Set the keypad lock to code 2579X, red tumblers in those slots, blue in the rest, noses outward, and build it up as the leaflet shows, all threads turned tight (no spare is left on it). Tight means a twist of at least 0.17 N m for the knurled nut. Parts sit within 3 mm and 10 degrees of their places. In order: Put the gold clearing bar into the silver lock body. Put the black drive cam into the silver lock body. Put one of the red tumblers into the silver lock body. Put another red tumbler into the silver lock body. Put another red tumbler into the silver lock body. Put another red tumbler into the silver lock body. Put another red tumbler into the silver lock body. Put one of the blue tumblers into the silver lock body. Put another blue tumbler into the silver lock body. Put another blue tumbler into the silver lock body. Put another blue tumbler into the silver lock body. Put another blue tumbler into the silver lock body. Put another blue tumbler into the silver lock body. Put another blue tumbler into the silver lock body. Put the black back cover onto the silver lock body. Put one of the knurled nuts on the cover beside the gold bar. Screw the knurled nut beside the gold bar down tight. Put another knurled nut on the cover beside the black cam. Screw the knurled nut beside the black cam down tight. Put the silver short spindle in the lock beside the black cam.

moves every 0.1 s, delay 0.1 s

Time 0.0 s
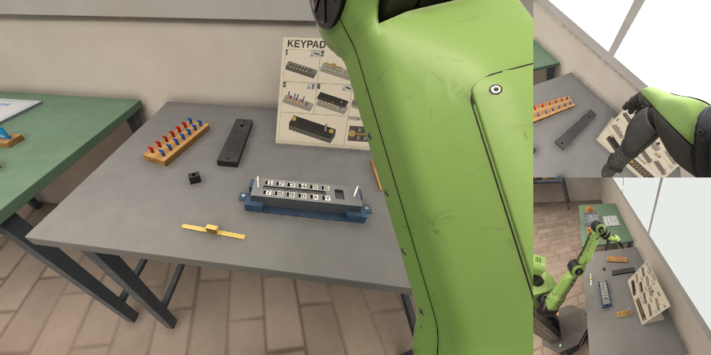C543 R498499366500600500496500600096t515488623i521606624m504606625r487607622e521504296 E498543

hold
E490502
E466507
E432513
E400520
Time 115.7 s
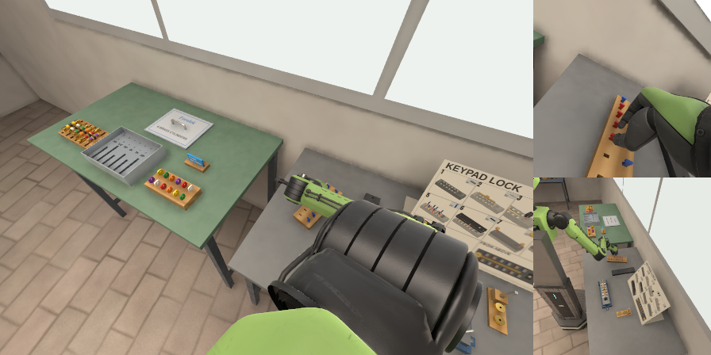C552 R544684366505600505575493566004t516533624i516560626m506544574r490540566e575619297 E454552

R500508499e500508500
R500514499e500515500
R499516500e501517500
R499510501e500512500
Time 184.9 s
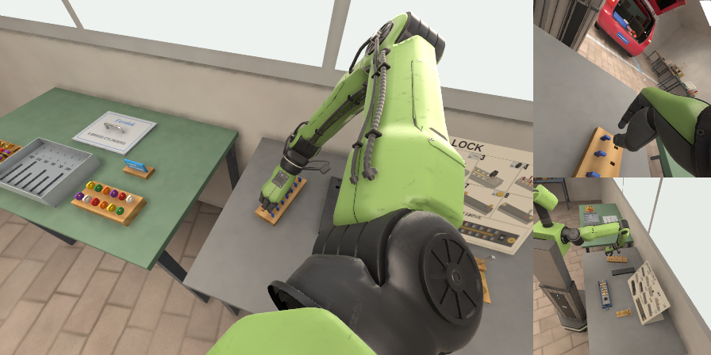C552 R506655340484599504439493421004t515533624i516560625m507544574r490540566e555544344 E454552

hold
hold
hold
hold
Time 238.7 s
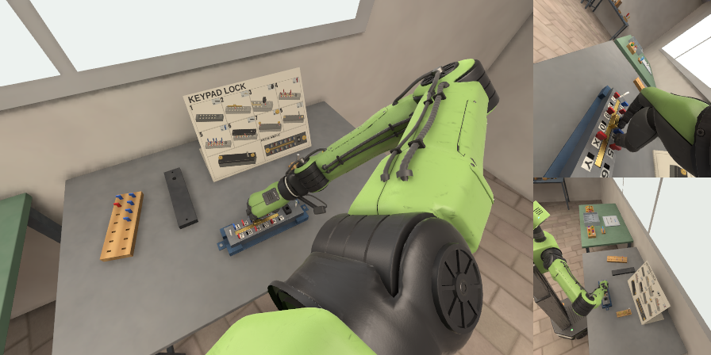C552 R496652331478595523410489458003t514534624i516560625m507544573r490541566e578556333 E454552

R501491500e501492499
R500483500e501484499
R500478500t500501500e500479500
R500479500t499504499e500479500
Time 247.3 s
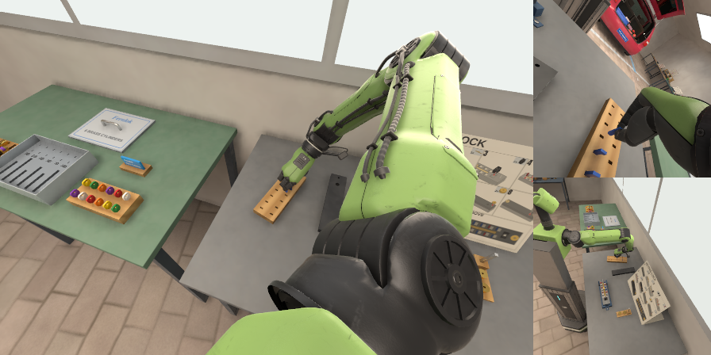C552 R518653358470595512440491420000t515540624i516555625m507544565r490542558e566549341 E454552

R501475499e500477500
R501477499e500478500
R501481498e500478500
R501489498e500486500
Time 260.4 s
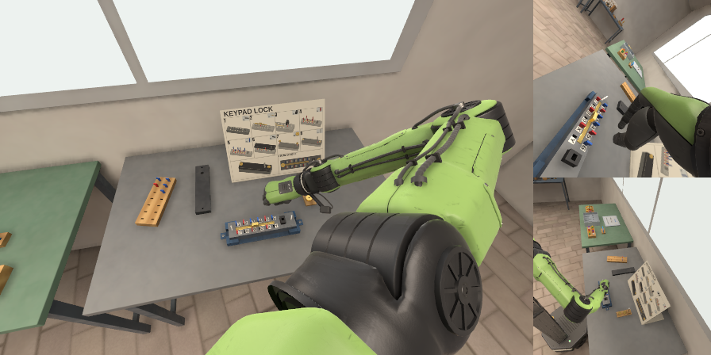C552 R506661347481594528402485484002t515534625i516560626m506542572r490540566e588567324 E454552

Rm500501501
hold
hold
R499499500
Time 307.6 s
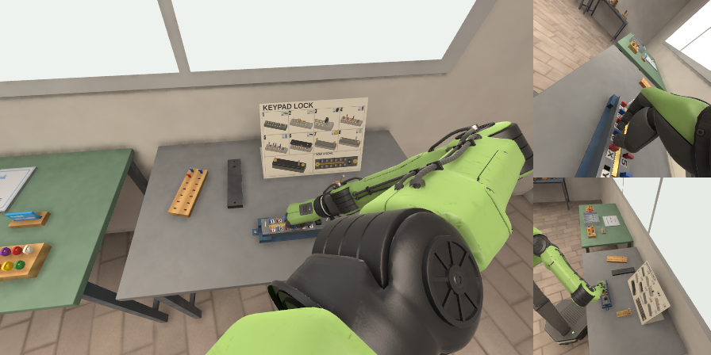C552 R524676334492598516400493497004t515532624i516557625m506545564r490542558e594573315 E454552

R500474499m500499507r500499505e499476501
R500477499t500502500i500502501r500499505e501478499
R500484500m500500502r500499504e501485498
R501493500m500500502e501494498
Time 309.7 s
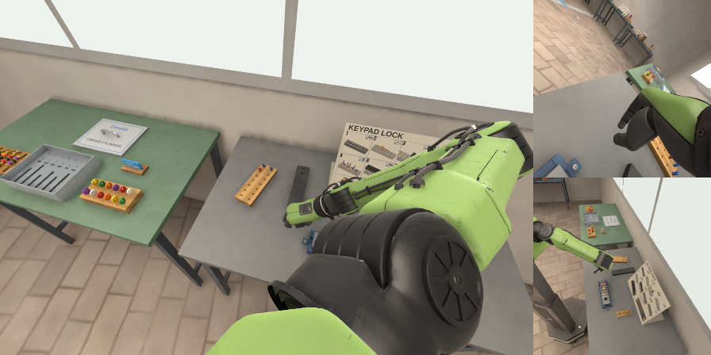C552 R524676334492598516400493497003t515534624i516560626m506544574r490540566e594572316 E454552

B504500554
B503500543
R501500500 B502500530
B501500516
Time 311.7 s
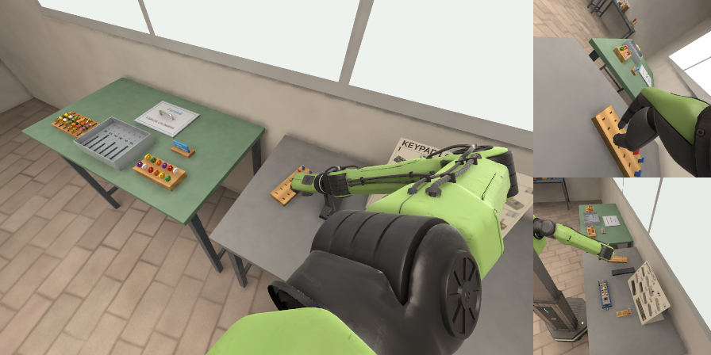C552 R532676368506595532409493540004t515533624i516560626m506544574r490540566e594582312 E454552

R513497534505518502500
R513497531504519502500
R514497530504519502500
R514497528504518503500
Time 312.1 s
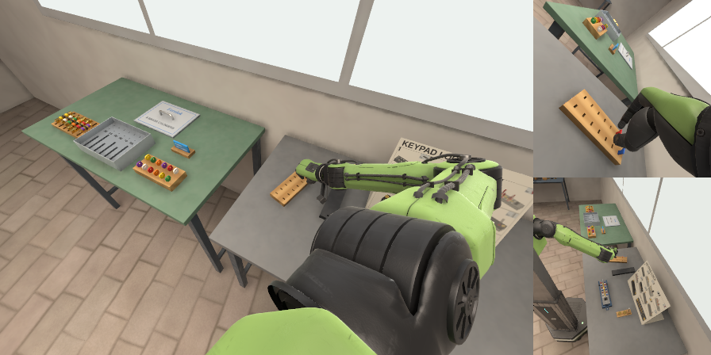C552 R539674384514593535425487565004t515533624i516560626m506544574r490540566e592588311 E454552

R514497527503518503500
R514498524503518504500
R513498523503518504500
R513499521502518504500
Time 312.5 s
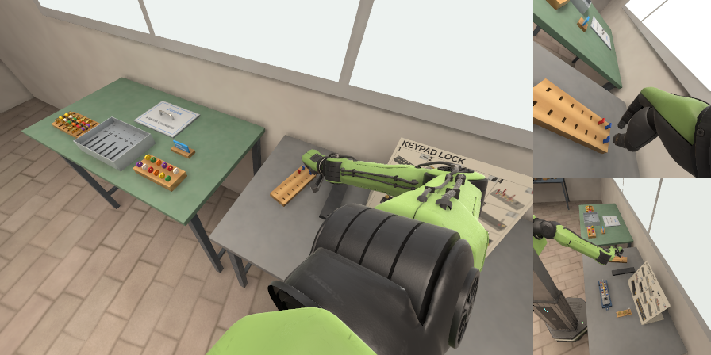C552 R545673395519592535446480582004t515533624i516560626m506544574r490540566e589594310 E454552

R513499519502518504500
R512500517502518505500
R511500517502518505500
R511501515501518505500
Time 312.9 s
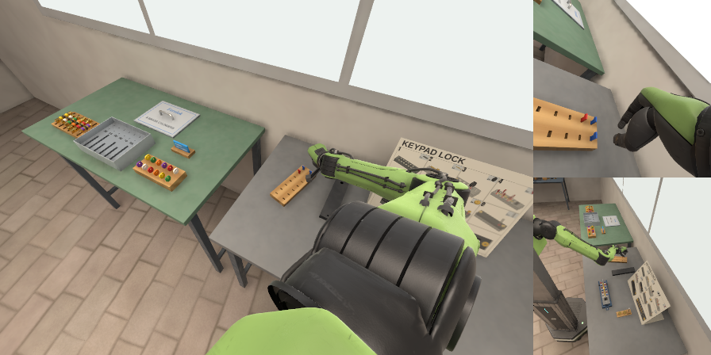C552 R550673402521592532467476591004t515533624i516560626m506544574r490540566e585600311 E454552

R510501513501518505500
R509502511501518506500
R508503509500518506500
R506504507500518506500
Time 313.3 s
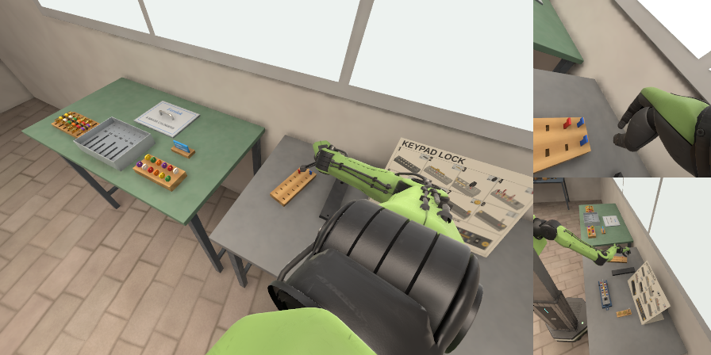C552 R555674408521594527498473596004t515533624i516560626m506544574r490540566e579605312 E454552

R505504506500518506500
R503505505499518506500
R501506503499517506500
R499506501499517506500
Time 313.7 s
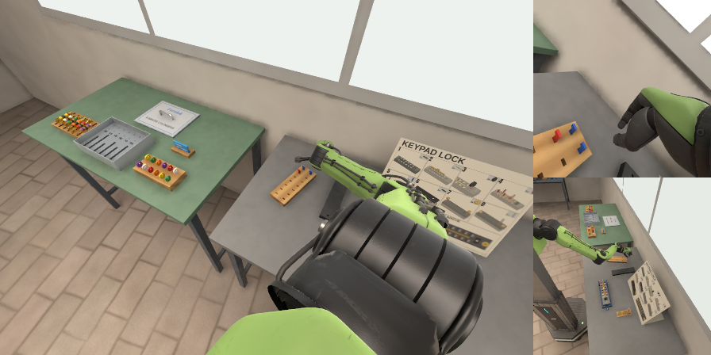C552 R557677411519596520526475593004t515533624i516560626m506544574r490540566e571610314 E454552

R498507500498517506500
R495507499498518507500
R492508498498518507500
R489508497497517507500
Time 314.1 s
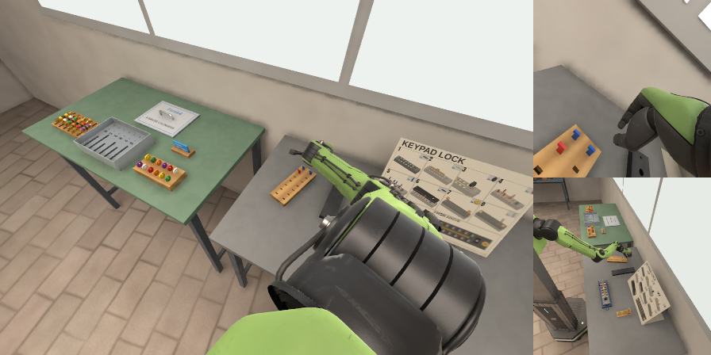C552 R556680411514598514548481586004t515533624i516560626m506544574r490540566e563613317 E454552

R488508496496516506500
R489506495497513505500
R491503496498510504500
R495502497
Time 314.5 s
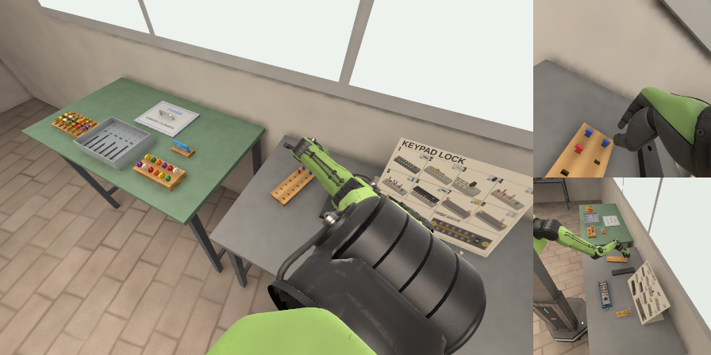C552 R551683409507600507570491571004t515533624i516560626m506544574r490540566e554615320 E454552

R498500499
hold
hold
R500502500
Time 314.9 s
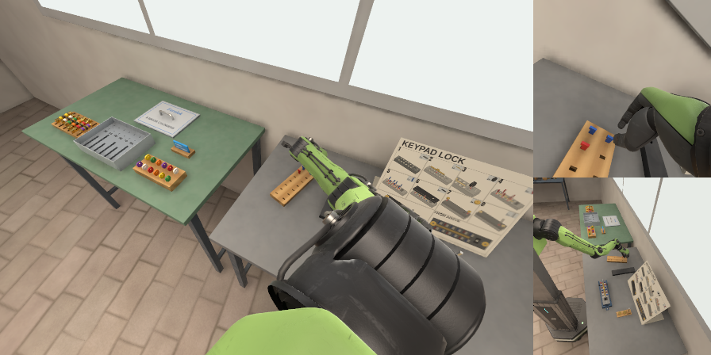C552 R550684408505600505573493568004t515533624i516560626m506544574r490540566e552615321 E454552

R500509500e499509501
R500517500e499517501
R500521500e499521501
R499518501e499519501
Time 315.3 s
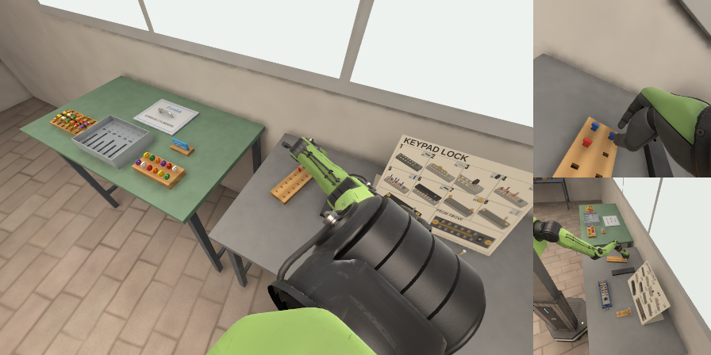C552 R550684408505600505573493568004t515533624i516560626m506544574r490540566e552614321 E454552

R499511500e499513501
Re500505501
hold
hold
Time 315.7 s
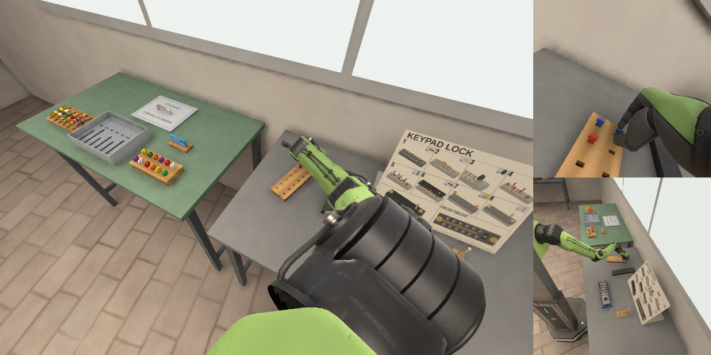C552 R550684408505600505573493568004t515533624i516560626m506544574r490540566e552615321 E454552

hold
hold
Rt500505500i500494500
R500500500
Rt500505500i501493499
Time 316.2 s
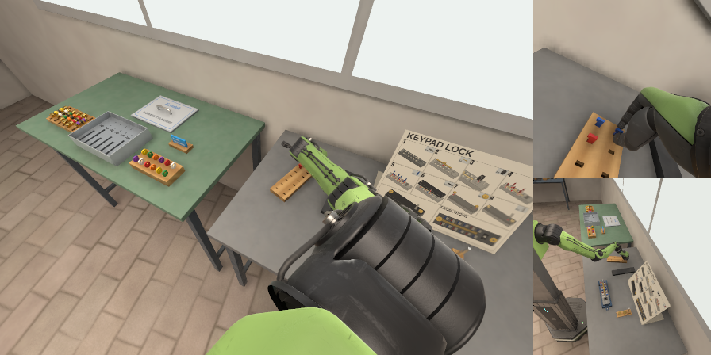C552 R550684408505600505573493568000t515535624i516557626m506544574r490540566e552615321 E454552

Rt500505500i501494499
Rt500501499i500498499
Rt501505498i501494498m500500499r500500499
Rt501507497i501492497m500500497r500500497
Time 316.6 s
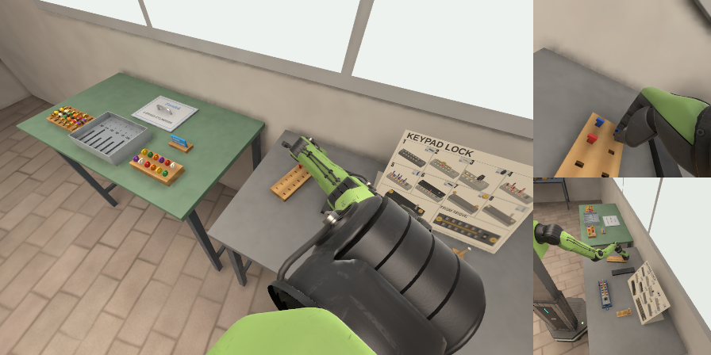C552 R550684408505600505573493568000t515538624i516554626m506544574r490540566e552615321 E454552

hold
Rm500500497r500500497
R500497500m500500497r500500497
R500491500m500500497e499491501
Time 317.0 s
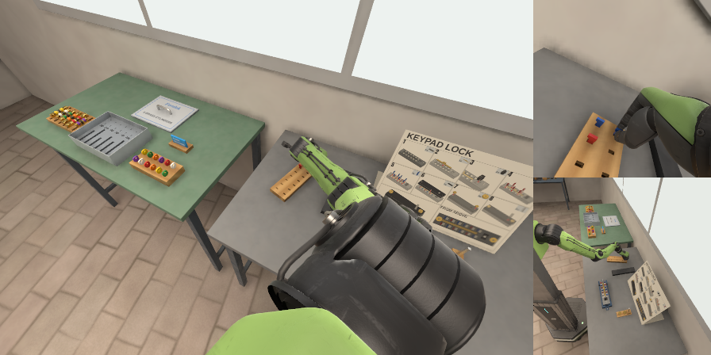C552 R550684408505600505573493568000t515538624i516553625m506544571r490540563e552615321 E454552

R500483500m500500497r500501497e499482501
R500477499e499477500
R500478498m500500497r500501498e499479500
R500484499e499484500
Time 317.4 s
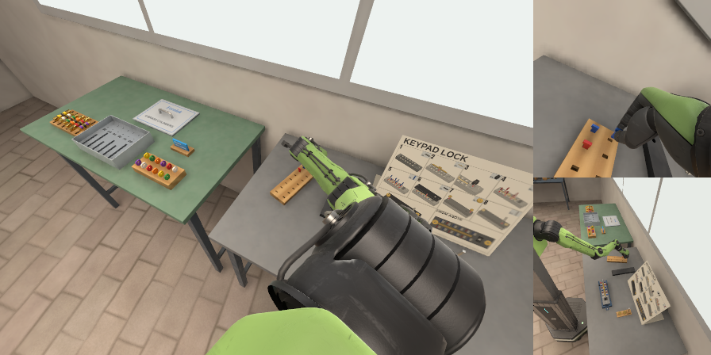C552 R550684408505600505573493568000t515538624i516553625m506544567r490541559e552617321 E454552

hold
hold
hold
hold
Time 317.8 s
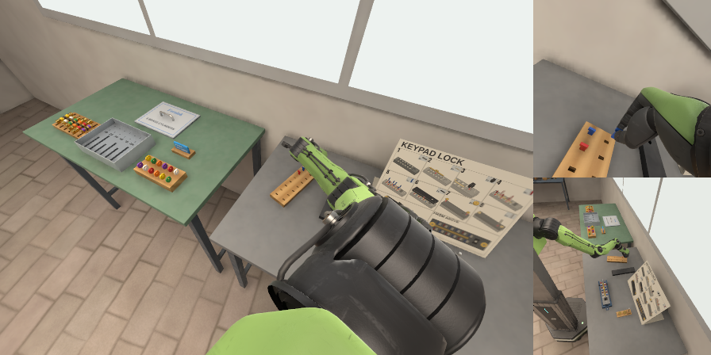C552 R550684408505600505573493568000t515538624i516553625m506544565r490542558e552615321 E454552

hold
R505497502501497499500
R510495504502493497500
R515493505504489495500
R517492506505485494500
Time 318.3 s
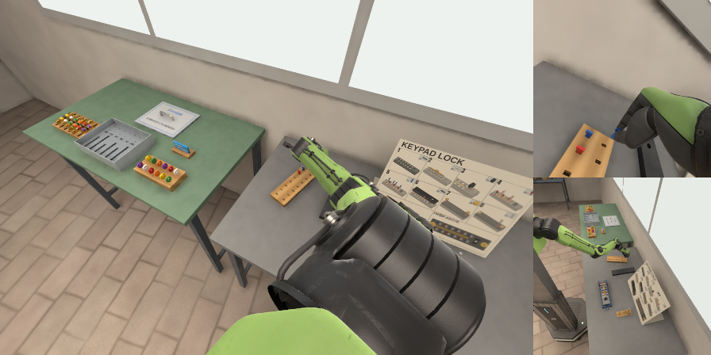C552 R552683409507600507570490571000t515538624i516553625m506544565r490542558e554615320 E454552

R517491506505483494500
R513490505505483494500
R510490504504483494500
R507490503503483494500
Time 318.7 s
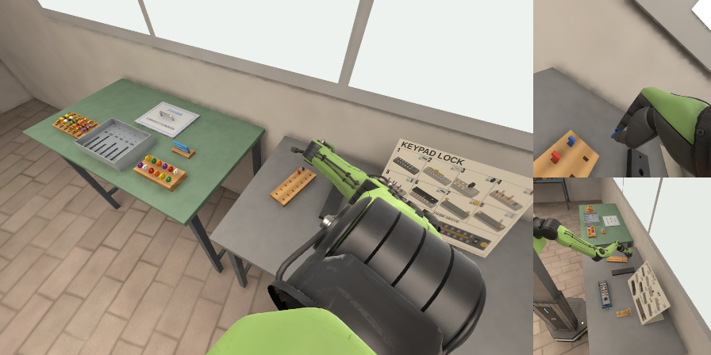C552 R558679412513598516551480584000t515538624i516553625m506544565r490542558e564612317 E454552

R504490501503483494500
R502490500503483494500
R500492499502483494500
R498493497502482495500
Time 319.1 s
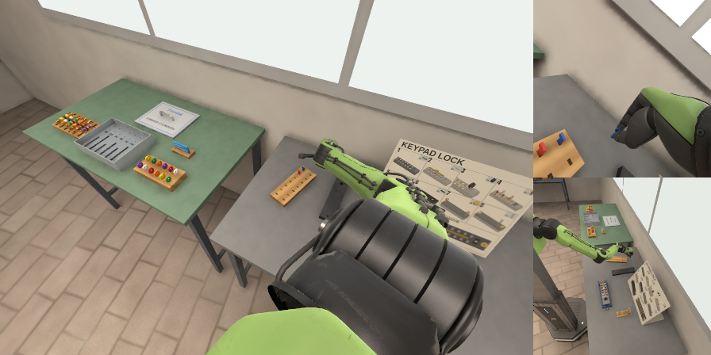C552 R561675413516596524526472592000t515538624i516553625m506544565r490542558e573608315 E454552

R495493495501482495500
R494494494501482495500
R492495492500483495500
R491496491500482495500
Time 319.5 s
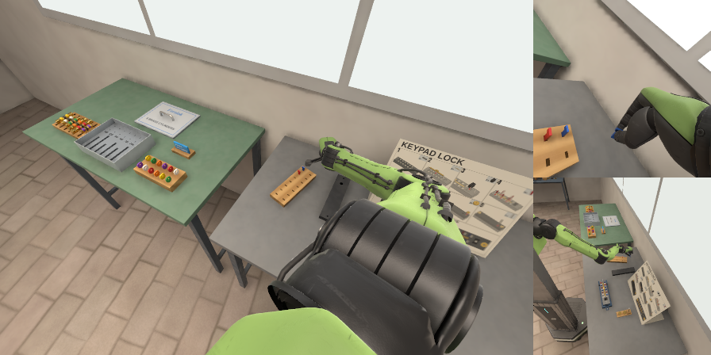C552 R559672412516594530499469595000t515538624i516553625m506544565r490542558e580602313 E454552

R489497489499482496500
R489497487499482496500
R488498484498482496500
R487500483498482496500
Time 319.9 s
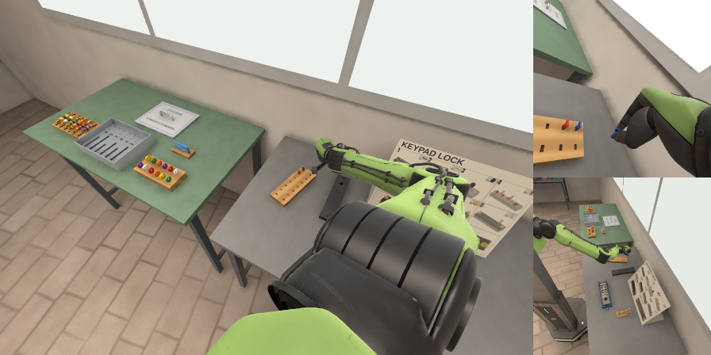C552 R556671408515593533476471592000t515538624i516553625m506544565r490542558e586596313 E454552

R486500481498482497500
R486501480497482497500
R486502477497482497500
R485502476496482498500
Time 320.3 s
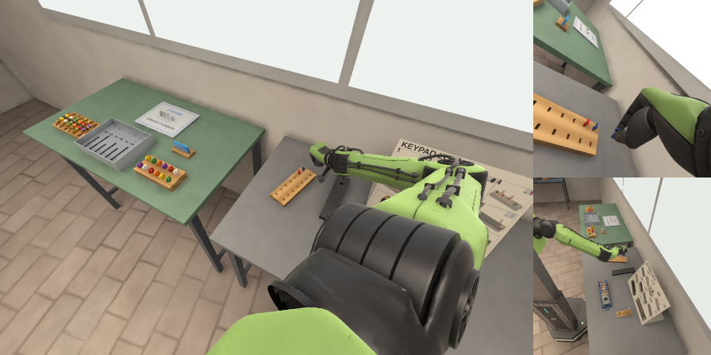C552 R549671400510593534448476582000t515538624i516553625m506544565r490542558e589590313 E454552

R485502474496482498500
R486503472495482498500
R486504470495482499500
R486503469494482499500
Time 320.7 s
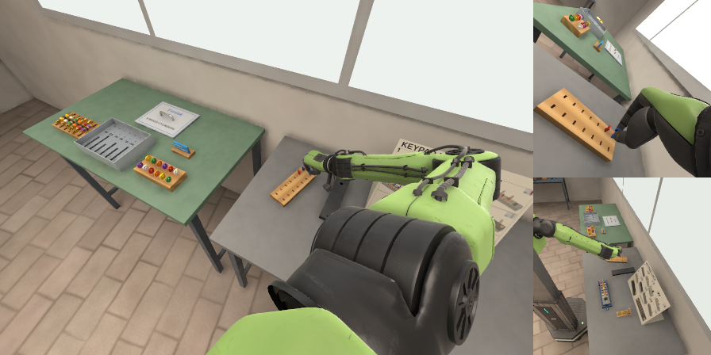C552 R543672389505595531427482566000t515538624i516553625m506544565r490542558e592583314 E454552

R487503467494483499500
R488504465494483499500
R488504463493482500500
R489503462493482501500
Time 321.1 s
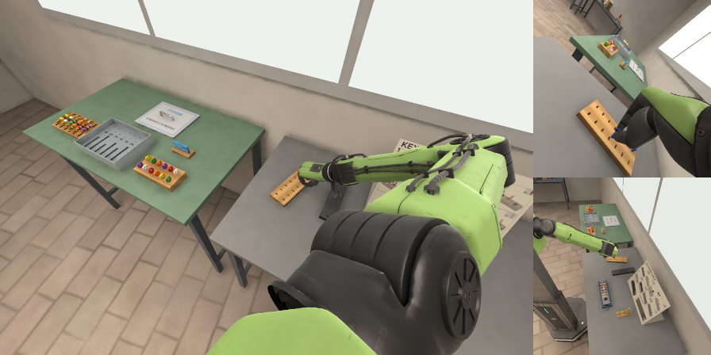C552 R537674375500597524412488547000t515538624i516553625m506544565r490542558e592578316 E454552

R490502460492483501500
R491501458492484501500
R492500457491484502500
R494499458491484502500
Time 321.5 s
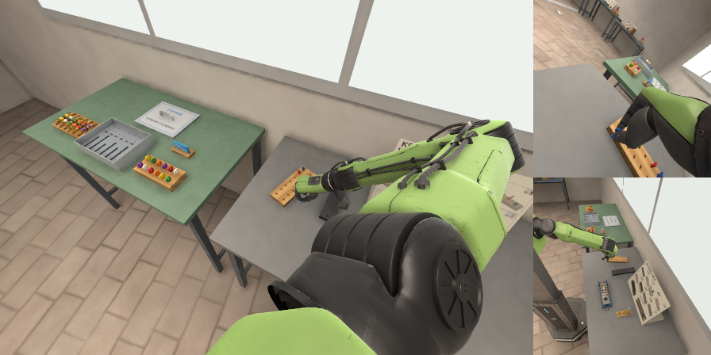C552 R533675358494599513403491524000t515538624i516553625m506544565r490542558e592572318 E454552

R496499465492487502500
R497499474494491501500
R498499486497495501500
hold
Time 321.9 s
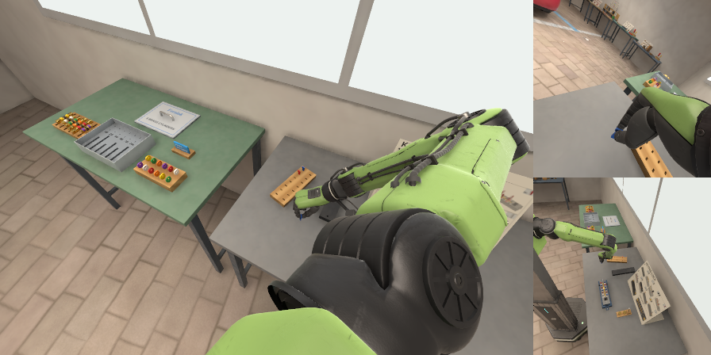C552 R531675343490600501401490507000t515538624i516553625m506544565r490542558e591569320 E454552

hold
R500500500499500500500
hold
hold
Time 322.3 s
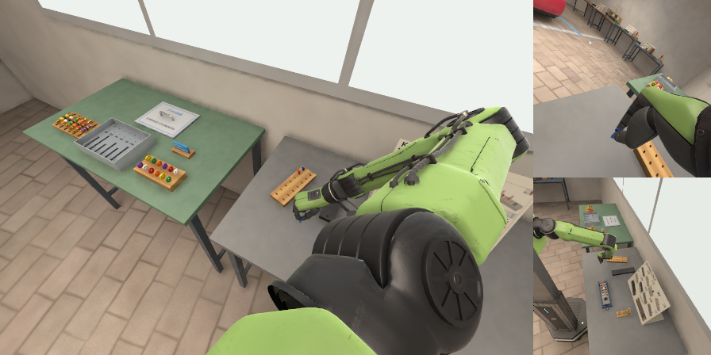C552 R530675341489599499401489505000t515538624i516553625m506544565r490542558e591568321 E454552

hold
hold
B499500497
B497500487
B493500472
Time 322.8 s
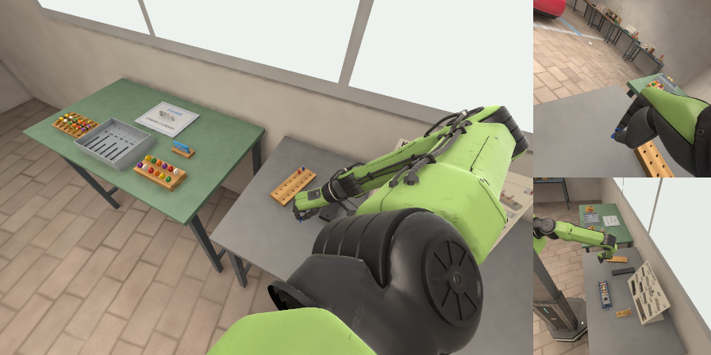C552 R531675341489599499401490505000t515538624i516553625m506544565r490542558e591568321 E454552

R502500499 B489500457
B486501445
B483501436
B482501429
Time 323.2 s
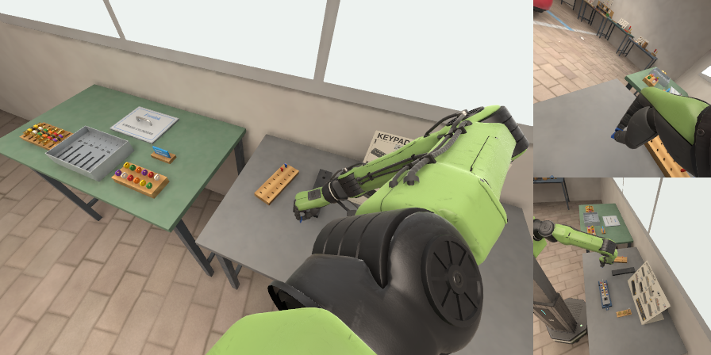C552 R531675341490599499401490505000t515538624i516553625m506544565r490542558e591568320 E454552

B481501426
B481501424
B481501426
B482501431
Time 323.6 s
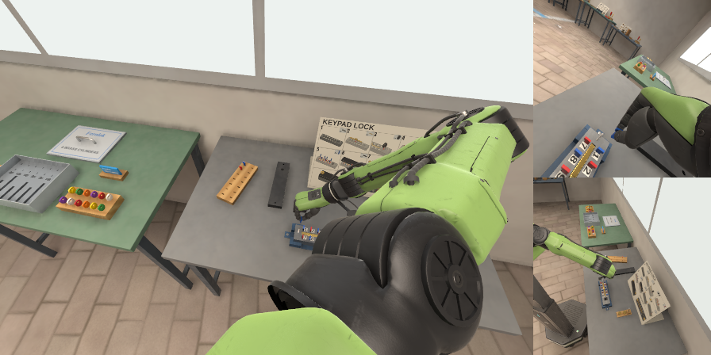C552 R531675341489599499401490505000t515538624i516553625m506544565r490542558e591568321 E454552

B484501440
B487501451
B491501464
R498500501500500499500 B495500478
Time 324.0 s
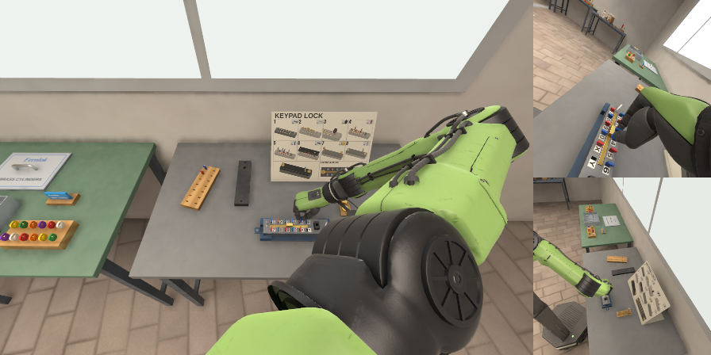C552 R530675342489599499401489505000t515538624i516553625m506544565r490542558e590569321 E454552

R498500501t502506498m500501499r500501499
hold
R498500500
hold
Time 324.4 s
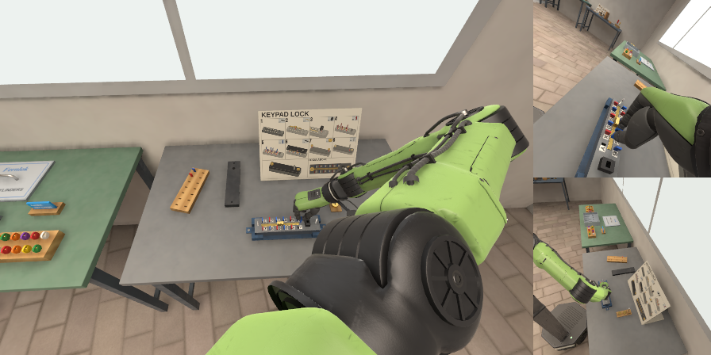C552 R531675341490599499401490505000t516538624i516553625m506545565r490543557e590568321 E454552

hold
R501499499501498500500
R501499499502496501500
hold
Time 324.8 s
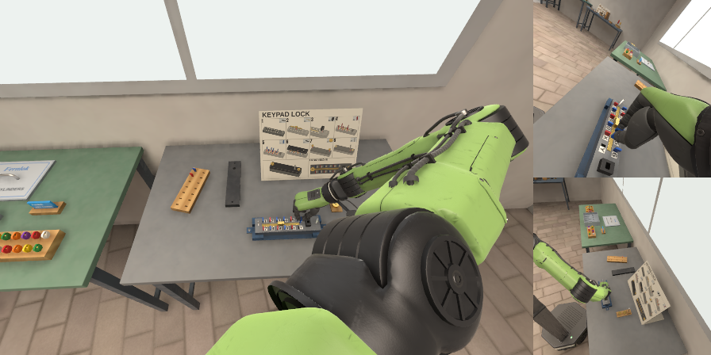C552 R530675341490599499401490504000t516538624i516553625m506545564r490543557e590568321 E454552

R500500500
hold
hold
R500502500
R499509500e500509500
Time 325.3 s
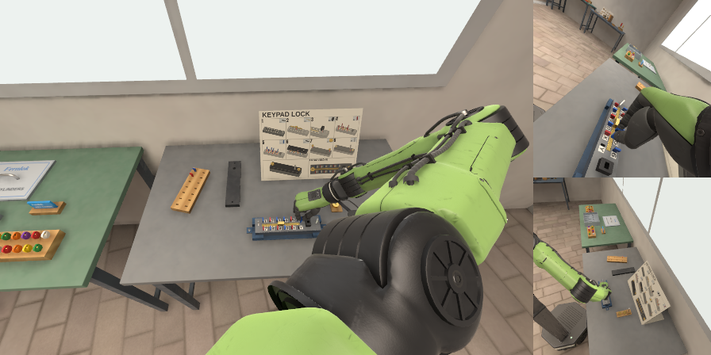C552 R531675341489599500401489502000t516538624i516553625m506545564r490543557e590568321 E454552

R499517500e500517500
R500522500e500522500
R500522500e500522500
R500516500e500516500
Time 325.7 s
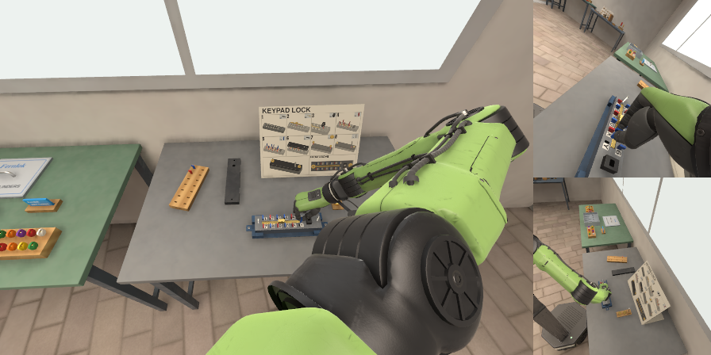C552 R531675341489599501401489502000t516538624i516553625m506545564r490543557e591570321 E454552

R499507500e500507501
hold
hold
hold
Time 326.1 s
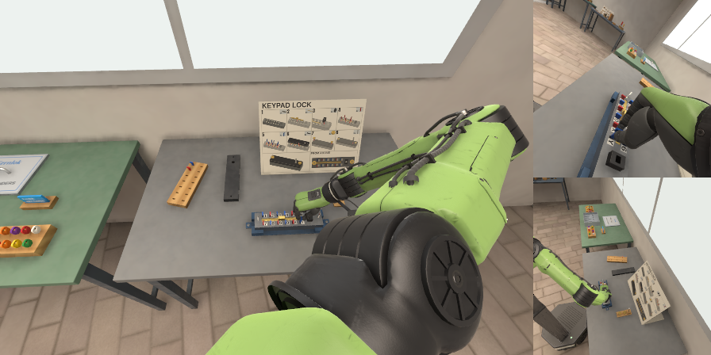C552 R531675341489599500401489502000t516538624i516553625m506545564r490543557e590568321 E454552

hold
R500501499501500500500
R500501499502499499500
hold
